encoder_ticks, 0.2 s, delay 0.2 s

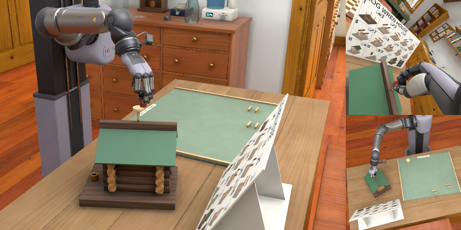R joints 141 66 39 61 -89 -62 27, 533 -551 258, 2 -1 -100, 81 -59 2, 11, tips 13 27 104, 20 49 105, 6 51 105, -8 36 46. Torso joints 731. Base. Camera 985 -1490 643, -34 86 -38, 93 38 2
3656,2800,2486,2744,1035,1347,2352,11,13,27,104,20,49,105,6,51,105,-8,36,46,731,0,0,2048

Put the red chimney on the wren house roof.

3649,2830,2477,2753,1015,1370,2352,0,14,38,101,18,43,103,6,45,102,-8,36,47,731,0,0,2048
